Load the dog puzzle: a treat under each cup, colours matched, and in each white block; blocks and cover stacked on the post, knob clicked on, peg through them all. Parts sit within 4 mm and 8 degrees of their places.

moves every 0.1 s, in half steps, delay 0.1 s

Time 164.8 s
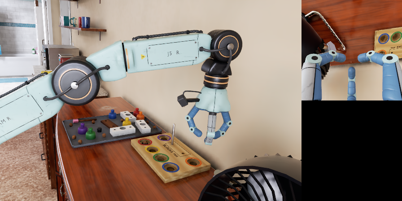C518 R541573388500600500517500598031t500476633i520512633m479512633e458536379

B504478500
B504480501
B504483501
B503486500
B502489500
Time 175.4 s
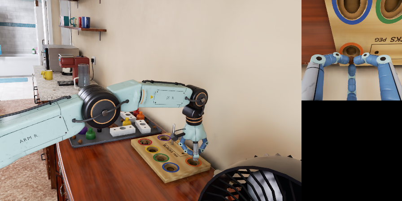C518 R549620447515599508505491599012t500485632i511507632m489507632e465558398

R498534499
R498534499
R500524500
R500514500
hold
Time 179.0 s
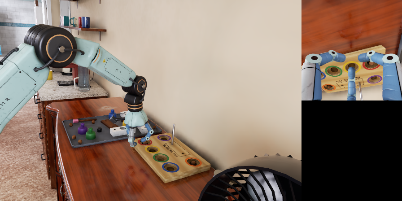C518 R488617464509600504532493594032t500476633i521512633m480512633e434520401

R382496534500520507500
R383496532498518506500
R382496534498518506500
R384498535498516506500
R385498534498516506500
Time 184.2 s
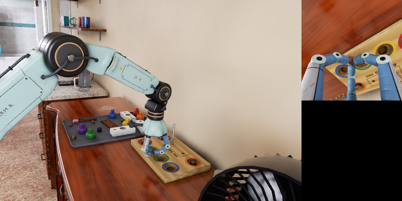C518 R510618442500600500558500582012t500485632i512506632m488507632e444524394

R571504466
R550512477
R527514488
R511510496
hold
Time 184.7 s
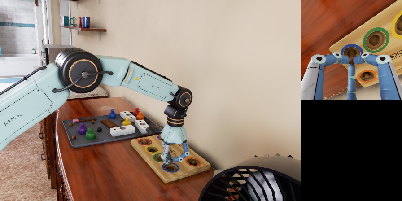C518 R525620435500600500558500582012t500485632i512506632m488507632e454533392

hold
hold
hold
R499516502
R500532503
R502534501
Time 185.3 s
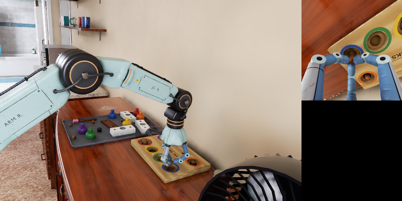C518 R525623435500600500558500582012t500485632i512506632m488507632e454533392

R500528500
Ri497496497
R500504500
hold
hold
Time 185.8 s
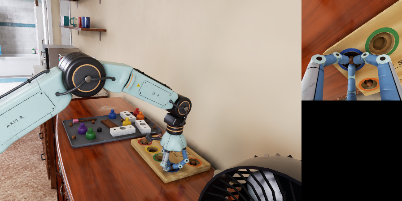C518 R525627435500600500558500582012t500485632i512505632m488506632e456536393

Rt500502499i498499499m502499499
Rt500499500i500501500m500501500
Rt500498500i502502500m498501500
Rt500495500i504503500m496502500
Rt500494500i507505500m494504500
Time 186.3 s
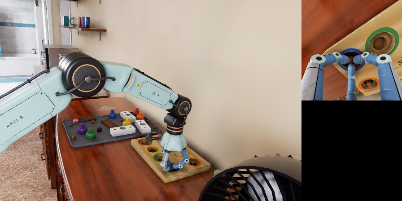C518 R525627435500600500558500582014t500484632i513506632m487507632e456536393

Ri505504500
hold
Rm498501500
R500498500m499501501
hold
R500494500
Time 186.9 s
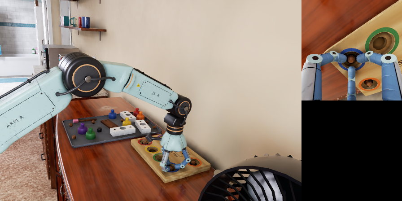C518 R525627435500600500558500582027t500478632i519510632m482511632e456536393

R500492500
R500492500
hold
hold
hold
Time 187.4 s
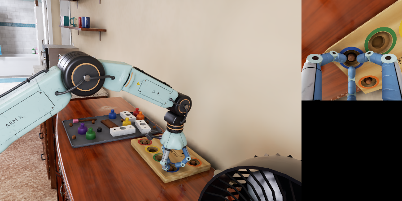C518 R525626435500600500558500582027t500478632i519510632m481511633e455535393

R498488503t500498501i502502501m498501500
R491474506
R467470518500498500500t500498500i502501500
R437472530500494500500
R411480546500488500500
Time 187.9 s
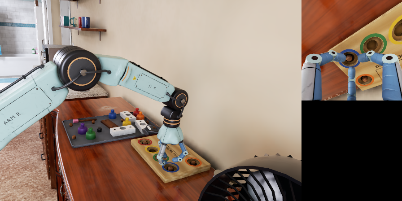C518 R520621438500600500557500582031t500476633i521512633m479512633e453532393

R392490557500482500500
R383496560499478502500
R384496558499476502500
R386496559502474501500
R386496559502472501500
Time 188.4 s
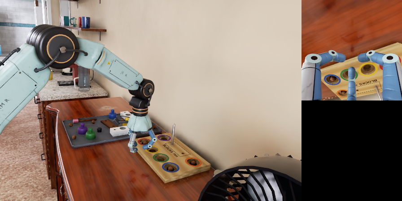C518 R490619453501600500540500592032t500476632i521512632m479512633e437520397

R383496560499470502500
R387496558499470502500
R387496558500470503500
R386496559502470501500
R383496560502470501500
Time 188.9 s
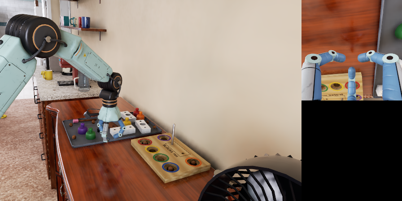C518 R458618469501600500513500599032t500476632i521512632m479512633e423515402

R387496558500472503500
R386498559499474502500
R388498559500478500500
R399500552502484501500
R417504540500488503500
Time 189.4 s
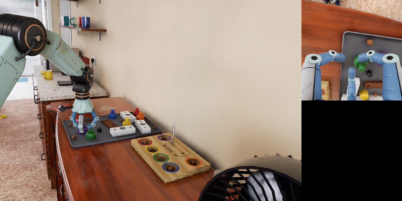C518 R427617485501600500489500599032t500476632i521512632m479512633e410515410

R444512528500492503500
R470518517502496501500
R488512506
R497502500
hold
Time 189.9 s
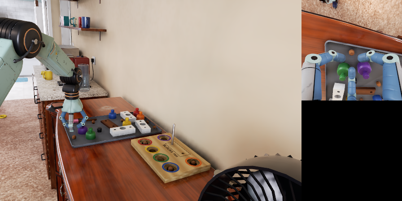C518 R416620491500600500484500599032t500476632i521512632m479512633e405518415

hold
R502516501
R500532500
R500540500
R500538500
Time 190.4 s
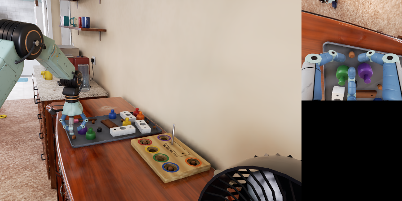C518 R416624491500600500484500599032t500476632i521512632m479512633e405519416

R500532500
R500524500
R500512500
hold
hold
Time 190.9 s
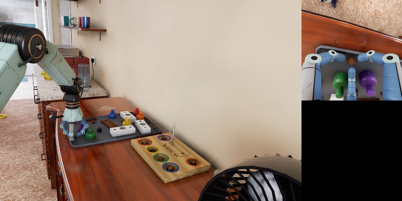C518 R416630491500600500484500599032t500476632i521512632m479512633e405522419

Rt500506500i495498500m505497500
Ri491495500
Ri496498500
Rt500503500i496498500m505497500
Rt500503500i497498500
Rt500503500
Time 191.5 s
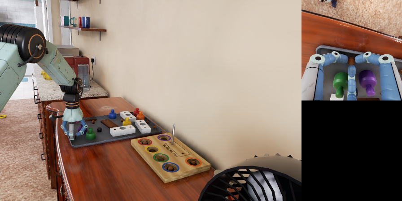C518 R416630491500600500484500599018t500482633i514508633m485509633e405522419

Rt500500499i498499499m502499498
Rt500502498i496498497m505497497
Rt500501500i498499499m502499499
Rt500503499i496498498m504497498
Rt500506497i493496495m507496495
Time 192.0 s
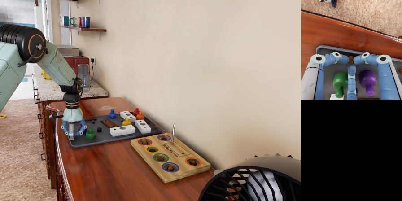C518 R416630491500600500484500599012t500484632i511507632m489507632e406521419

Rt500506496i492495494m508495494
R500500500
R500488500
R503472500
R511452496
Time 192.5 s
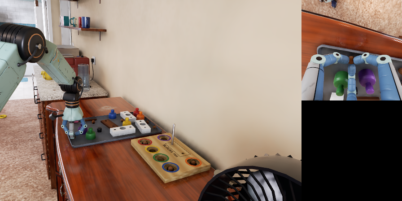C518 R416628491500600500484500599012t500485632i511507632m489507632e405521419

R526438489
R560444477
R592462464
R610482457
R615494454
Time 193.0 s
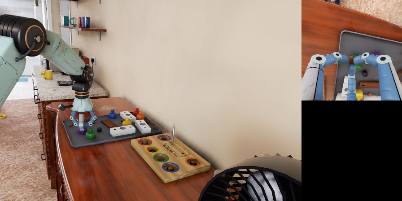C518 R431615485500600501484499599012t500485632i511507632m489507632e410515411

R616500452
R615500454
R616500455
R616502455
R615502454
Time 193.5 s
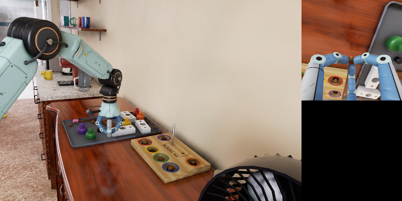C518 R463615472500600500484500599012t500485632i511507632m489507632e423516405

R615500454
R615500454
R614500455
R612502454
R611504456
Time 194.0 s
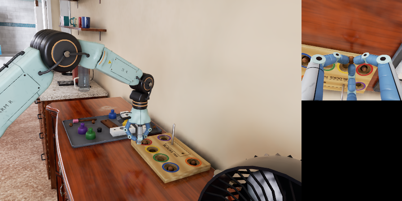C518 R495615459500600500484500599012t500485632i511507632m489507632e437523401

R596508462
R578514469
R547522480
R522526491
R507516498
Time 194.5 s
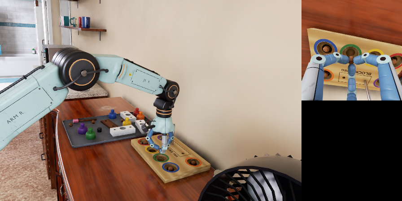C518 R515619451500600500484500599012t500485632i511507632m489507632e450534400

hold
Ri492495495m508496495
hold
R499504502
R500518503
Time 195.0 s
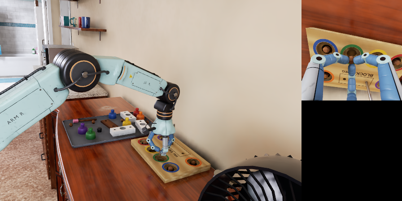C518 R516620451500600500484500599011t500485632i511507632m489507632e450535400

R502532504t500505497i493496495m508497495
R500532503m507497495
R499526502i494496495
R499514502t500504497i494496496m506498496
R500504500
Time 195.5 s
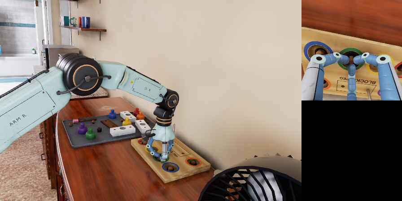C518 R516627451500600500484500599011t500485632i511507632m489507632e452537401

R500500500i495497496
Rt500504498
Rt500503498i496498497m504497497
Rt500501499i498499499m501499499
Rt500499500i501501500m499500500
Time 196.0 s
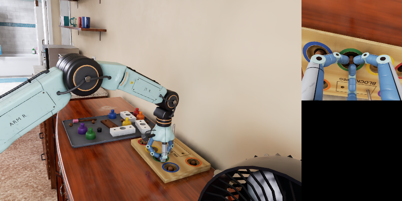C518 R516628452500600500484500599012t500485632i511507632m489508632e452537401

Rt500497500i503502500m497502500
Rt500494500i505503500m495503500
Ri507504500m493503500
hold
Rt500499501
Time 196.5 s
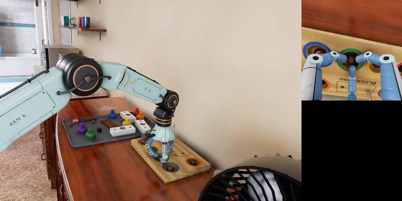C518 R516628452500600500484500599024t500479632i517510632m484510632e452537401

Rt500499501
R500498500m499500501
R500496500
R500492500
R500490500
hold
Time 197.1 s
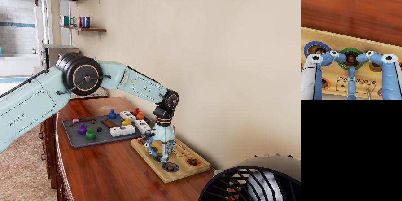C518 R516627452500600500484500599028t500478633i519511632m481511633e451537401

hold
hold
R500488500t500498500i502501501m498501500
R499472502
R484456511i501501500
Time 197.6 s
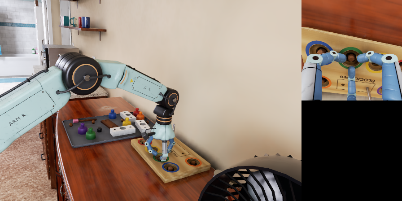C518 R516625451500600500484500599029t500477633i519511632m481511633e451536401

R465448524
R434460541500502500500
R410478557
R398492566499504502500
R395498566
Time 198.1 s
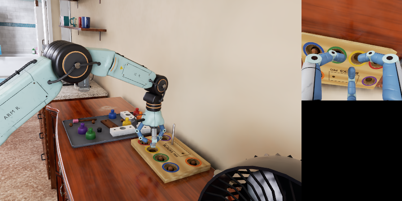C518 R503615460501600500485500599032t500476633i520512632m479512633e443529402

R396500565500504500500
R398500563500506500500
R398498566502506501500
R398500566502504501500
R399500564500504500500
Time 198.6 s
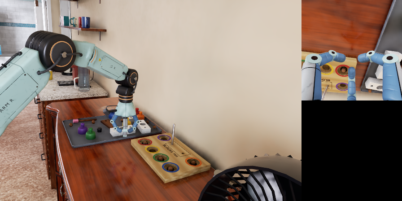C518 R474615478501600500489500599032t500476633i520512632m479512633e429524410

R398502563499506502500
R395500566500506503500
R398500566502506501500
R399500564502506501500
R396502565500506500500
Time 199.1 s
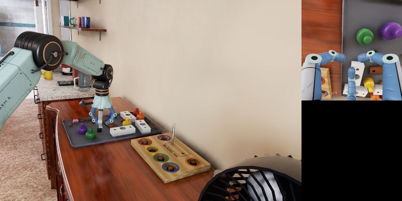C518 R446614496500600500495500600032t500476633i520512632m479512633e417526419

R396502565500504500500
R395500566502504501500
R399500564502504501500
R402502561500504500500
R414508555
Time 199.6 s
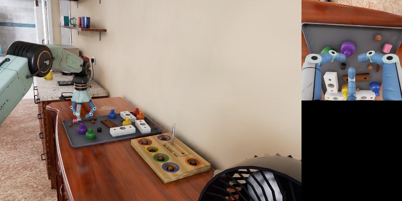C518 R417614514500600500499500600032t500476633i520512632m479512633e404535431

R429514544502502501500
R457520528
R479522514
R494514505
hold
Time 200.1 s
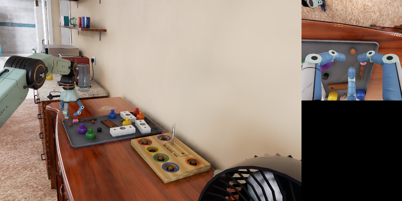C518 R401618524500600500501500600032t500476633i520512632m479512633e396547439

hold
R500516500
R500534500
R502540501
R500538500
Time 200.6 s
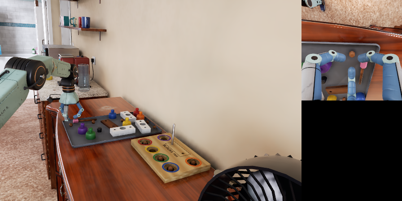C518 R401623524500600500501500600032t500476633i520512632m479512633e396548439

R500534500
R500524500
R502512501
hold
hold
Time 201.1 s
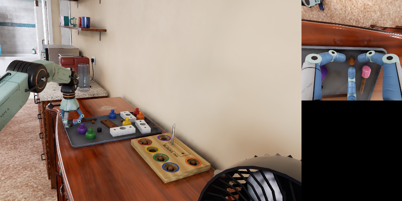C518 R401630525500600500501500600032t500476633i520512632m479512633e396551440

hold
Rt500506500i492495500m505497500
R498500499
Rt500505500i496497500m505497500
Rt500504500i497498500m505497500
Rt500503500
